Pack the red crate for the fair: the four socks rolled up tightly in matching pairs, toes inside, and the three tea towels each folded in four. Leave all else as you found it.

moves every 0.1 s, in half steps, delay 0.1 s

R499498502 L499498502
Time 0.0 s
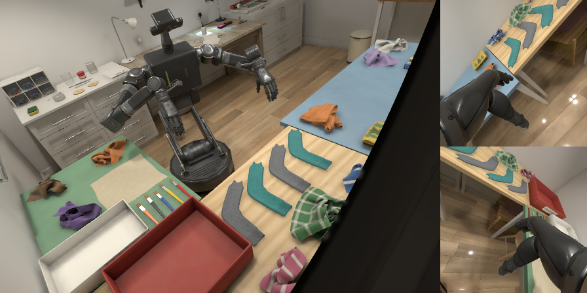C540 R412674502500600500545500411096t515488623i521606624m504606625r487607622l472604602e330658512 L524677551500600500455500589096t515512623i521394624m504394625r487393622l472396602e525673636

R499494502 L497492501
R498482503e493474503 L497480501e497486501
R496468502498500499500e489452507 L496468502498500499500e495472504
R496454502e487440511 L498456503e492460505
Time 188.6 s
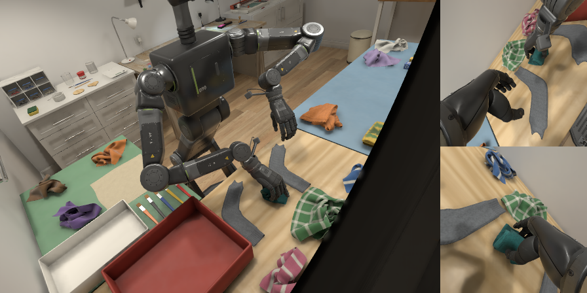C540 R512700405502600498587497451039t515525624i521602625m504556626r487557622l473556609e413652395 L528669455501600500469500595055t515488624i521418625m504418626r487417622l472416609e576605533

Rm500493499r500494500l500495500
Rt500505500m500493499r500494500l500496500
Rm500493499
Rt500504499i500499500m500497498r500515500l498510501
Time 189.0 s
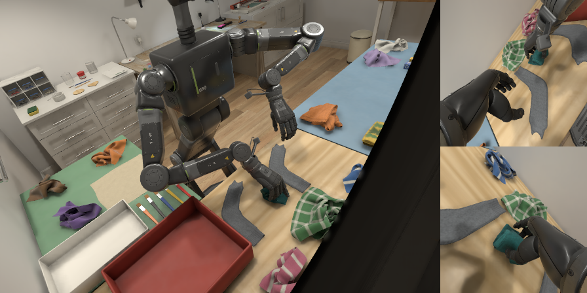C540 R512700405502600498587497451037t515526625i521602625m504552627r487550622l472550609e413652395 L528669455501600500469500595055t515488624i521418625m504418626r487417622l472416609e576605533

Rt500509498i500497501m501495497r500521499l500522500
hold
Rl502513499
hold
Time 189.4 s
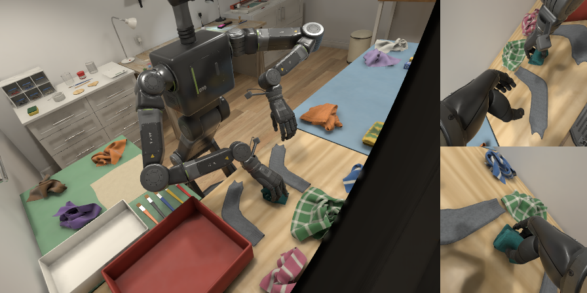C540 R512700405502600498587497451033t516527625i521598626m504552627r487567622l471568610e413652395 L528669455501600500469500595055t515488624i521418625m504418626r487417622l472416609e576605533

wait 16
Rt500511497i500498500m500493497
Rt500513497i500497501
hold
R500496500i500498500
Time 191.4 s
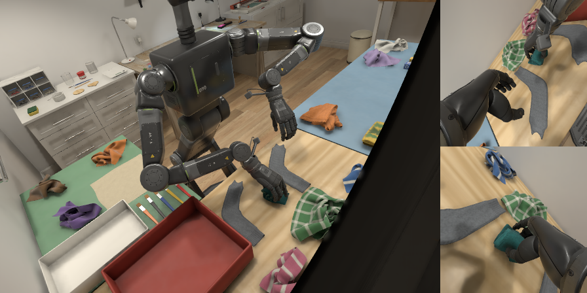C540 R512700405502600498587497451030t516529624i521597627m503552627r487570621l472572609e413652395 L528669455501600500469500595055t515488624i521418625m504418626r487417622l472416609e576605533

R498484499
R498468499502502501500e506486487
R496460500
R496458500501502503500
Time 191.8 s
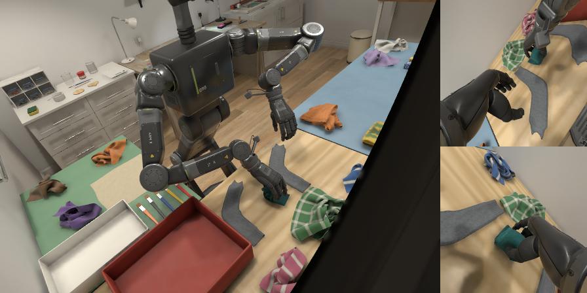C540 R512697405502600498587497450027t516531624i521595627m503553627r487570621l472572609e413650394 L528669455501600500469500595055t515488624i521418625m504418626r487417622l472416609e576605533

R494456499
R495456497502500501500t500510497
R493456496503502502500
R490456497502502504500
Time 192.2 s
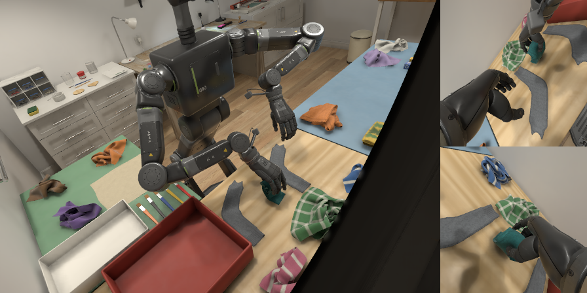C540 R511688405501600499586498449027t516532624i521595627m503553627r487570621l472572609e414647392 L528669455501600500469500595055t515488624i521418625m504418626r487417622l472416609e576605533

R485454493502504504500
R478452487503506507500
R468452476503506507500
R455452466504506505500
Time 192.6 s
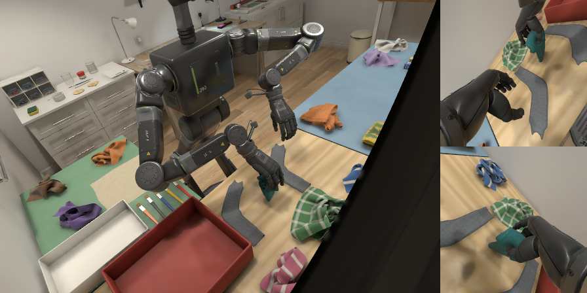C540 R508678403498600501585502447027t516532624i521595627m503553627r487570621l472572609e414644389 L528669455501600500469500595055t515488624i521418625m504418626r487417622l472416609e576605533

R443450459504508505500e453458477
R436450455503508507500e446452477
R430450449505508508500
R432452450505506508500
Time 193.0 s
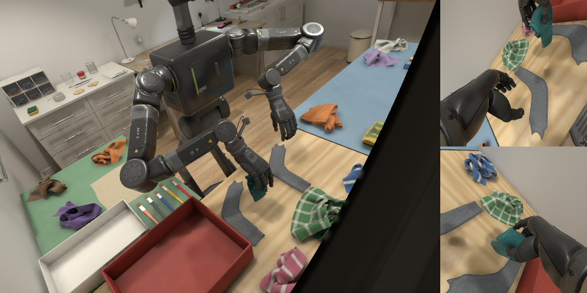C540 R497668395494600504582507443027t516532624i521595627m503553627r487570621l472572609e405635384 L528669455501600500469500595055t515488624i521418625m504418626r487417622l472416609e576605533

R456468469502504504500
R485488491
hold
R502498501
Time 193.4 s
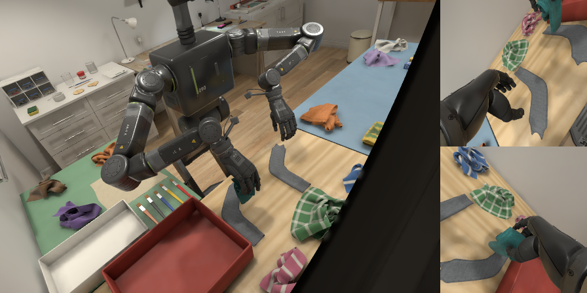C540 R487662388492599506580510440027t516532624i521595627m503553627r487570621l472572609e396629383 L528669455501600500469500595055t515488624i521418625m504418626r487417622l472416609e576605533

hold
hold
hold
hold
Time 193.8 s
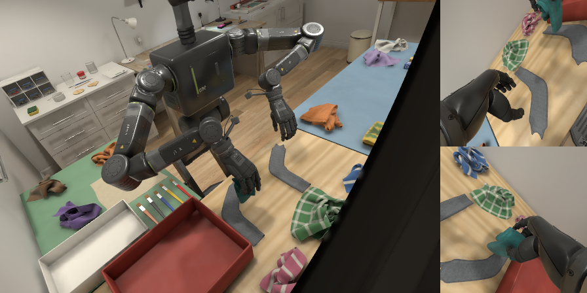C540 R487662388491599506580510440027t516532624i521595627m503553627r487570621l472572609e396629383 L528669455501600500469500595055t515488624i521418625m504418626r487417622l472416609e576605533

hold
hold
hold
hold
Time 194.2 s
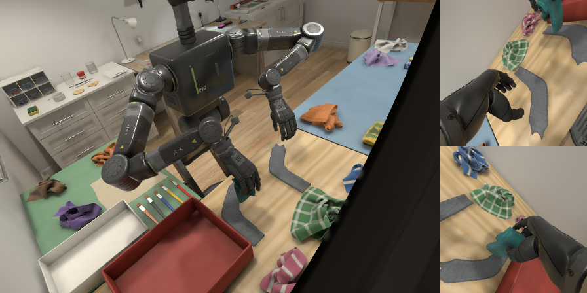C540 R487662388491599506580510440027t516532624i521595627m503553627r487570621l472572609e396629383 L528669455501600500469500595055t515488624i521418625m504418626r487417622l472416609e576605533

hold
hold
hold
hold
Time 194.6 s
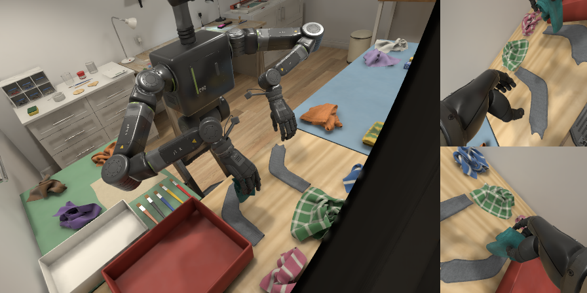C540 R487662388491599506580510440027t516532624i521595627m503553627r487570621l472572609e396629383 L528669455501600500469500595055t515488624i521418625m504418626r487417622l472416609e576605533

hold
hold
hold
hold
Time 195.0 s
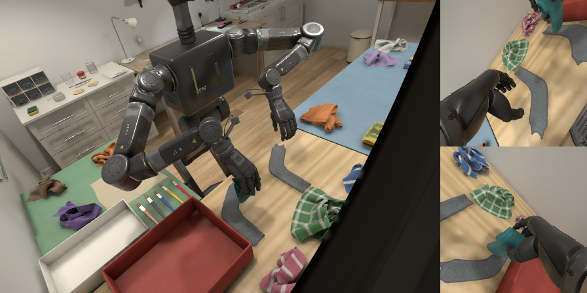C540 R487662388491599506580510440027t516532624i521595627m503553627r487570621l472572609e396629383 L528669455501600500469500595055t515488624i521418625m504418626r487417622l472416609e576605533

hold
hold
hold
hold
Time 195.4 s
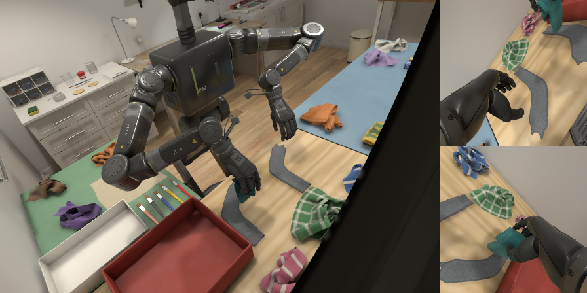C540 R487662388491599506580510440027t516532624i521595627m503553627r487570621l472572609e396629383 L528669455501600500469500595055t515488624i521418625m504418626r487417622l472416609e576605533

R478482482502502504500
R458468465506504506500
R446464454505504508500
R443472452505504508500
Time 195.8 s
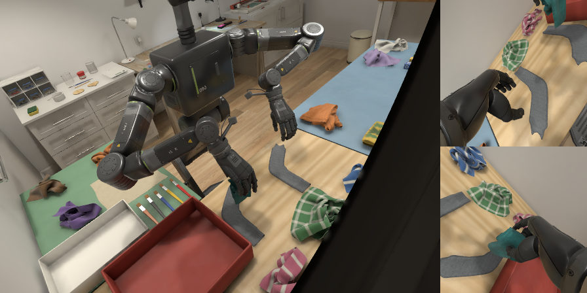C540 R483659384489599508578513439027t516532624i521595627m503553627r487570621l472572609e393626383 L528669455501600500469500595055t515488624i521418625m504418626r487417622l472416609e576605533

R439482447507506509500
R435490445508506507500
R431494440508504507500
R428494438505504508500
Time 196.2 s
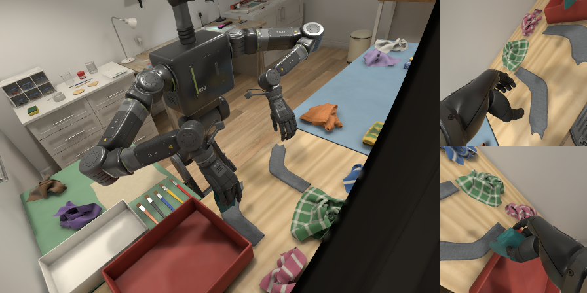C540 R470655373484598513575520437027t516532624i521595627m503553627r487570621l472572609e382619384 L528669455501600500469500595055t515488624i521418625m504418626r487417622l472416609e576605533

R425494434505506508500
R424496433505506508500
R424496433507504509500
R424496433507504509500
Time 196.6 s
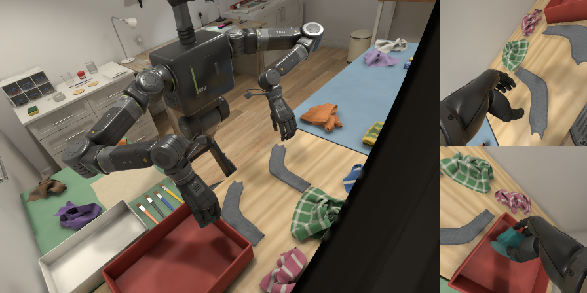C540 R454654359480596518572527436026t516532624i521595627m503553627r487570621l472572609e371612387 L528669455501600500469500595055t515488624i521418625m504418626r487417622l472416609e576605533

R424496433505506508500
R427498435505506508500
R430504437507504509500
R431508440508504510500
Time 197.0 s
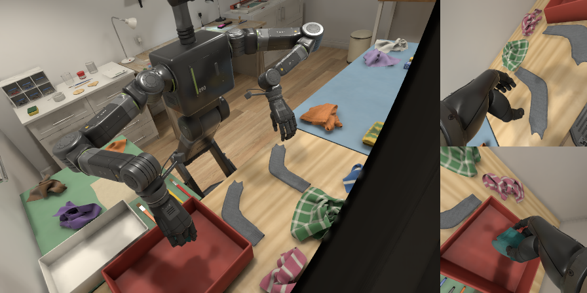C540 R438654345476594523568534435026t516532624i521595627m503553627r487570621l472572609e367607390 L528669455501600500469500595055t515488624i521418625m504418626r487417622l472416609e576605533

R435516442508506510500
R435524442508506510500l500499500
R436530443508504510500
R440530448507504509500
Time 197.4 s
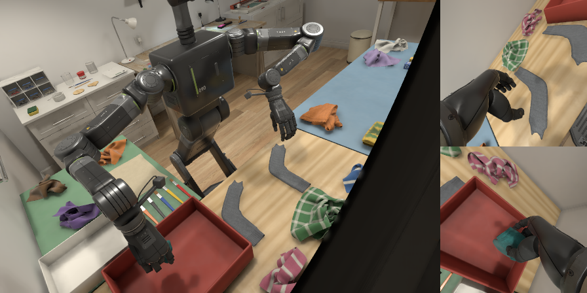C540 R423657332471591530563542435026t517533624i521595627m503553627r487570621l472572609e369609389 L528669455501600500469500595055t515488624i521418625m504418626r487417622l472416609e576605533

R463518468503502507500
R486506492
R501498503
hold
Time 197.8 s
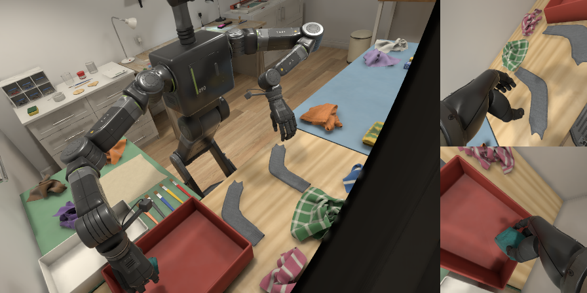C540 R414662324468588534560547436026t517533624i521595627m503553627r487570621l472571609e372611387 L528669455501600500469500595055t515488624i521418625m504418626r487417622l472416609e576605533

hold
hold
hold
R503496502
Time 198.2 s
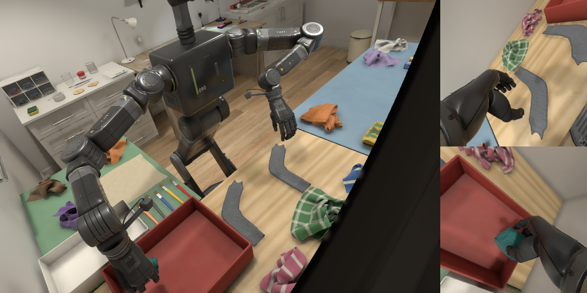C540 R414662324467588534560547436026t517533624i521595627m503553627r487570621l472571609e372611387 L528669455501600500469500595055t515488624i521418625m504418626r487417622l472416609e576605533

hold
hold
hold
hold
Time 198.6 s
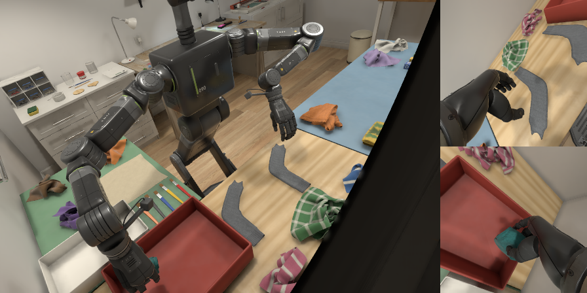C540 R415662324467588534560547436026t517533624i521595627m503553627r487570621l472571609e372611387 L528669455501600500469500595055t515488624i521418625m504418626r487417622l472416609e576605533

hold
R493522496502500501500e503500499
R486544492
R486552492502500501500
R487550494
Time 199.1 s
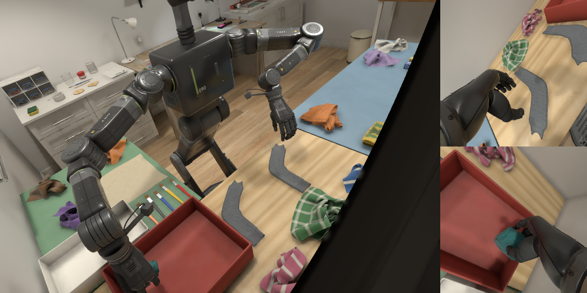C540 R413667323467588535560548436026t517533624i521595627m503553627r487570621l472571609e373612387 L528669455501600500469500595055t515488624i521418625m504418626r487417622l472416609e576605533

R489544496502500504500
R488538500
R490532505501500503500
R487528513502500501500
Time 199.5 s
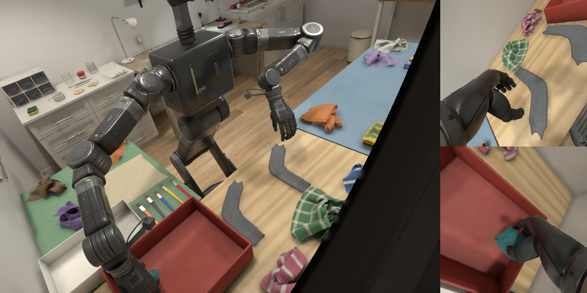C540 R410677322465587536559550437026t517533624i521595627m503553627r487570621l472571609e375615386 L528669455501600500469500595055t515488624i521418625m504418626r487417622l472416609e576605533

R481524519502500501500
R478520522501500503500
R477518526502500504500
R477520526
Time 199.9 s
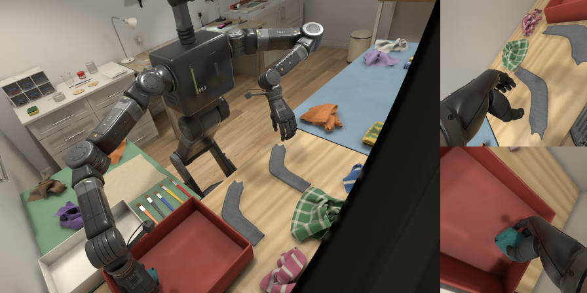C540 R407683325464586537559552438026t517533624i521595627m503553627r487570621l472571609e372616388 L528669455501600500469500595055t515488624i521418625m504418626r487417622l472416609e576605533

R477520526503500502500
R477522526505502503500
R479520527504500505500
R479520527504500505500
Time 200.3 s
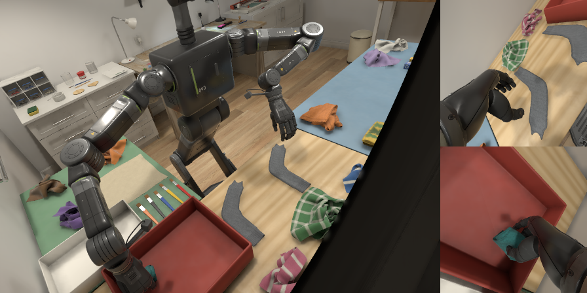C540 R402688331462584540557555439026t517533624i521595627m503553627r487570621l472571609e368614390 L528669455501600500469500595055t515488624i521418625m504418626r487417622l472416609e576605533

R481518524504500505500
R483516520504500505500
R489512514506500506500
R491510511508500507500
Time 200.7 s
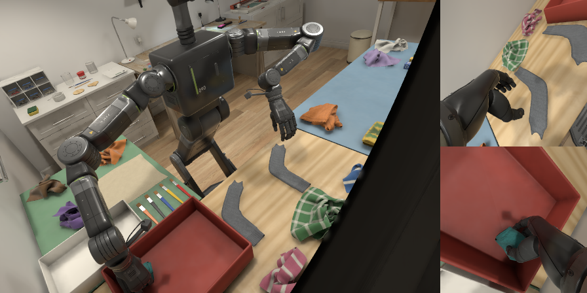C540 R397692335460581542556558441026t517533624i521595627m503553627r487570621l472571609e366613392 L528669455501600500469500595055t515488624i521418625m504418626r487417622l472416609e576605533

R496508507508500507500
R497506505506500506500
hold
Rm501492496
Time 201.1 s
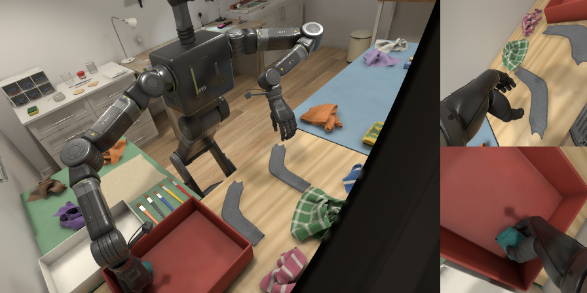C540 R396693337457578546553563443025t517533624i521594627m503553627r487570621l472571609e367615391 L528669455501600500469500595055t515488624i521418625m504418626r487417622l472416609e576605533

R497506505503500502500
Ri500501500
hold
R499504506501500503500t499508498i500501500m502493497
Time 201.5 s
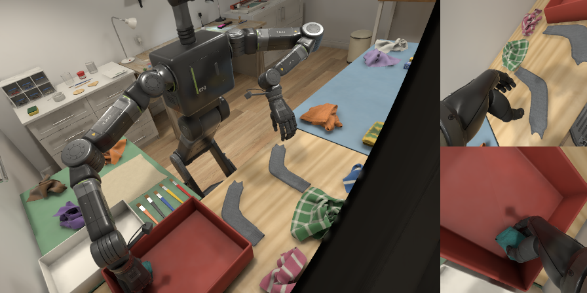C540 R396693337457578546553563444025t517533624i521593627m503552627r487570621l472571609e368616391 L528669455501600500469500595055t515488624i521418625m504418626r487417622l472416609e576605533

R500502504497500501500t499503499i500496501m501499499r500501500l500501500
R501498503495500497500t498495500i501487500m501512500r500502500l500503500
R502494501494500494500t498485501i501488499m500520499r500508500l500509500
R504490498492500493500t498488500i500487498m501517498r500503500l500504500
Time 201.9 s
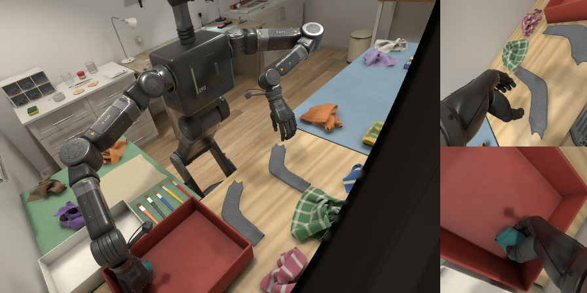C540 R396694337458579544554561442025t517532624i521589628m503556627r487570621l472572609e366615392 L528669455501600500469500595055t515488624i521418625m504418626r487417622l472416609e576605533

R505488499491500492500t499485500i500496498m501517498r500507500l500507500
R504490500489500491500t500498500i500493499m500504499r500498500l500498500
R503492499489500491500t500495500i500501499m500506500r500504500l500504500
R503494499490500489500t500498500i500502500
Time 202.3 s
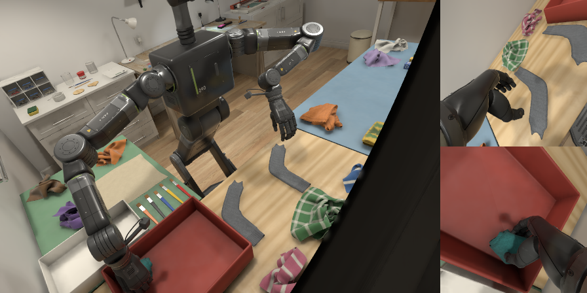C540 R397692336463584539557554438045t515517624i521577626m504576625r487577621l472579610e363611393 L528669455501600500469500595055t515488624i521418625m504418626r487417622l472416609e576605533

R503492499490500489500t500492500i500509500m500509500r500509500l500508500
R503492499490500489500t500498500i500502500m500502500r500502500l500502500
R504486500491500492500t500494500i500506500m500506500r500506500l500505500
R503482502492500493500t500498500i500502500m500501500r500502500l500501500
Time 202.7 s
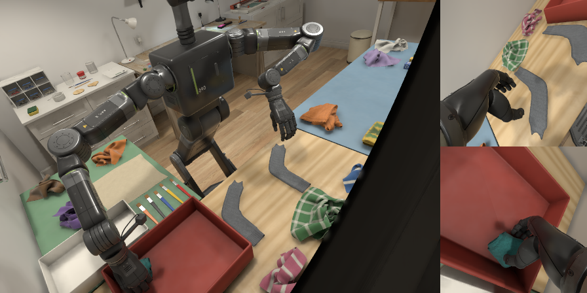C540 R398691335469589532561545435054t515512624i521582625m504582625r487582622l472584610e360606395 L528669455501600500469500595055t515488624i521418625m504418626r487417622l472416609e576605533

R506478501494500494500t500493500i500508500m500507500r500508500l501505500
R504478500494500494500t500498500i500501500m500501500r500501500l500501500
R506478501492500493500t500494500i500506500m500506500r500506500l500506499
R506476501492500493500t500491500i500508500m500509500r500509500l500508497
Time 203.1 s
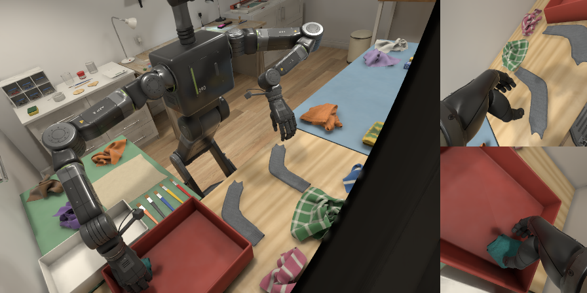C540 R398688335473592528563538433064t515508624i521587625m504586625r487587622l472588609e358601396 L528669455501600500469500595055t515488624i521418625m504418626r487417622l472416609e576605533

R515466502492500493500i500509500
R525454506492500493500l500505498
R531448507491500492500
R532448505492500490500
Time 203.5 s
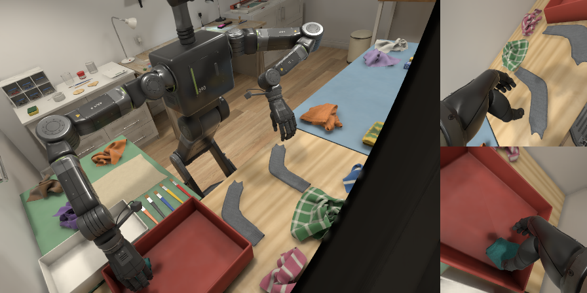C540 R401681335478595522565531431080t515499624i521595626m504595625r487596622l472596607e356595398 L528669455501600500469500595055t515488624i521418625m504418626r487417622l472416609e576605533

R532448505492500490500
R531448507492500493500
R531448507492500493500
R529452506492500493500
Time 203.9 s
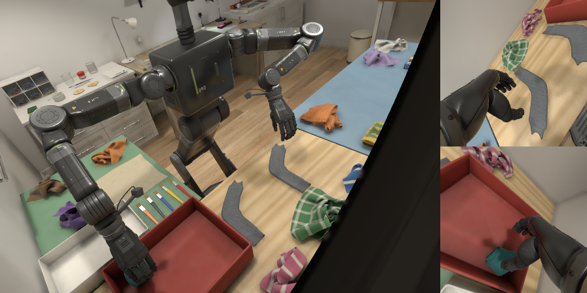C540 R408671336484597516567523429082t514498624i521595626m504595625r487596622l472597606e354588401 L528669455501600500469500595055t515488624i521418625m504418626r487417622l472416609e576605533

R520468502494500494500
R508488502
hold
hold
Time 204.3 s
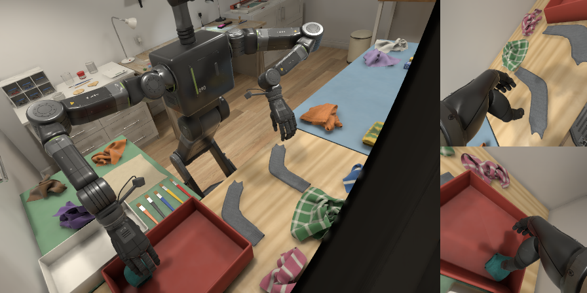C540 R412664336488599512567517428082t514498624i521595626m504595625r487596622l472597606e353585402 L528669455501600500469500595055t515488624i521418625m504418626r487417622l472416609e576605533

hold
hold
R534498518498500499500t501506500i500495500m500494500r500494500l500498501 L473502479500494500500t500495500i500505500m500505500r500505500l500505500
R564498534497502498500t501512500i500489500m500489500r500489500l500493503 L444506457500486500500e491526392
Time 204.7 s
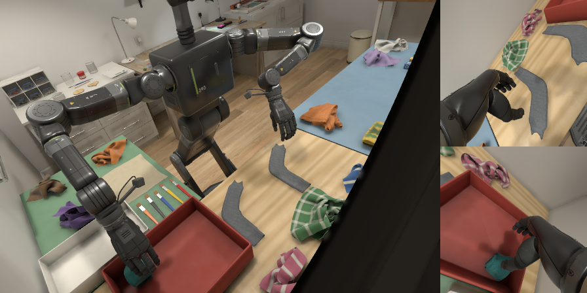C540 R413664336488599512567517428081t514499624i521595626m504595625r487596622l472597606e353585402 L528669455501600500468500595055t515488624i521418625m504418626r487417622l472416609e576605533

R580500539496502495500t500513500i500489500m500488500r500488500l500492503 L433510448498482499500t500495500i500505500r500505500e476532369
R579502536496502495500t500512500i500489500m500488500r500488500l500489502 L435510449498482499500t500496500i500501500r500503500e465532376
R580502539496502495500t500501500i499500500m500499500r500494500l500492501 L437512453498482499500t500499500i500501500e459536389
R580500539495502497500t500505500i500498500m500499500r500495500l500493500 L441512458498482499500t500497500i500502500m500502500e452538401
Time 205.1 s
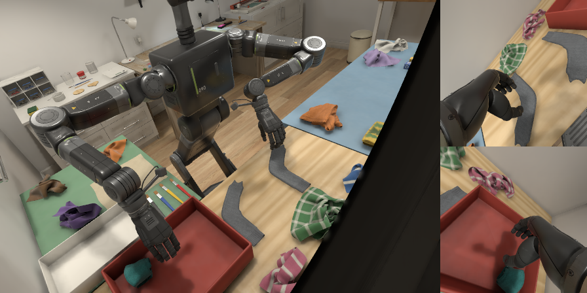C540 R429665344491599510567513427054t515513624i521582626m504581625r487582622l472585610e354590400 L513671444501600500456501590044t515482624i521423625m504423626r487423622l472421609e572611509

R580500539495502497500t499500500i500498500m500498500l500500499 L443514459497482498500t500501500i500501500m500501500e447536410
R581502537496502495500t500504500i500495500m500495500r500497500l500497500 L445516460498484499500e442534418
R579506536498502496500t500503500i500495500m500495500l500497500 L447518461498484499500t500501500m500499500e440536429
R580506534497502498500i500499500m500499500 L450518463498482499500e440532436
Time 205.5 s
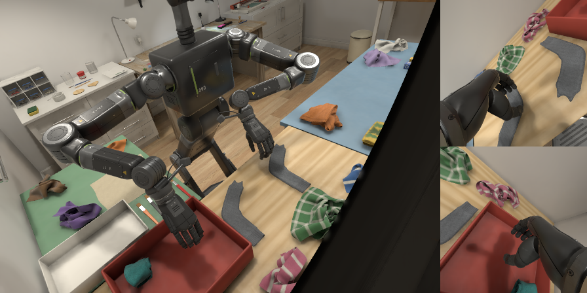C540 R446666352494600507566509425050t515514624i521580626m504578625r487578622l472581609e359602395 L501675435502600499445502584043t515483624i521424625m504424626r487423622l472421609e561619490

R580508534495502497500t501508499i500496499m500498499 L452518467497482501500e440530445
R580508534496502495500t500501500i500498500m500499500e553564478 L454520468498482499500e438528451
R579508536496502495500t500505500i500495500m500497500 L456520471497482498500e440528457
R580512534495502497500t500497500i500500501m500500501 L458520473497484498500e440530464
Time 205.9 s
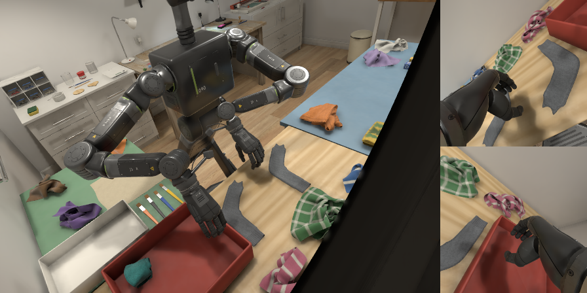C540 R462668358496600504565506424042t515519624i521576625m504576625r487577622l472579609e369618391 L491679427503600498434503575044t515483624i521424625m504423626r487423622l472421609e548626478

R588522536493500496500t500498500i500501500 L461522472498484499500e441540474
R591530536494500494500m500501500 L463524476498484499500e439550484
R581542532492500493500 L465524477497486501500e441552493
R566552526492500493500 L464528478497490501500e441548497
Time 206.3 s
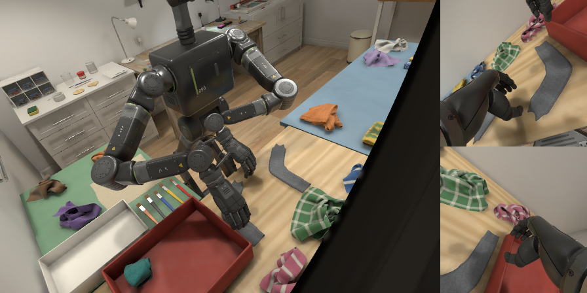C540 R481673365500600500564500423044t515518624i521576625m504576626r487577622l472579609e385632388 L483685421504600497426505567044t515483624i521424625m504423626r487423622l472421609e536634472

R542562516493500496500 L466532479498492499500e443546501
R520568505495500497500 L469534481497492498500e444544504
R508570502496500495500 L476534486497492498500e450542510
R503562502 L483532490498494499500e460538513
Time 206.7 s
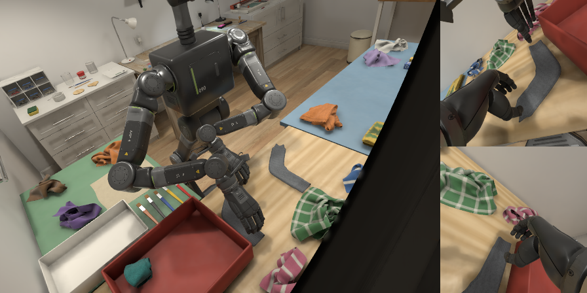C540 R489687367502600496564495423044t515518624i521577625m504576625r487577622l472579609e393642391 L476692416505600497422506562044t515483624i521424625m504423626r487423622l472421609e524644472

R502552504497500498500 L490530497498496499500e470530515
R502542501 L497528501e482524515
R502534501 L500524500e487520513
R501530503 L500524500e487520513
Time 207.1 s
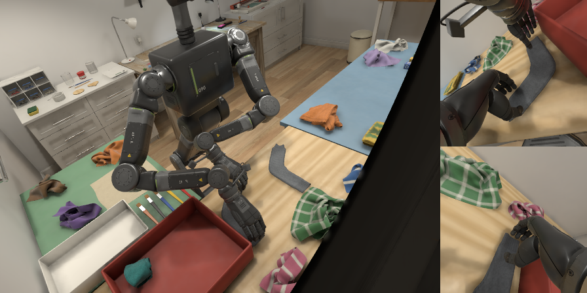C540 R489698367504600494564493424044t515518624i521577625m504576625r487577622l472579609e393646394 L474698415506600496420507560044t515483624i521424625m504423626r487423622l472421609e518650475

R499522502 L499522502e487518513
R499514502t500502500i500497500m500498500r500497500l500498500 L499518502t500498500i500502500m500503500r500502500l500503500e490516513
R499506502498500499500t500505500r500494500l500494500 L502510501498500499500t500495500i500503500m500502500r500506500l500507500e489514510
R499506502497500498500t501510499i500495499m500497499 L502508501498500496500t501490499i500505499m500503499e489514510
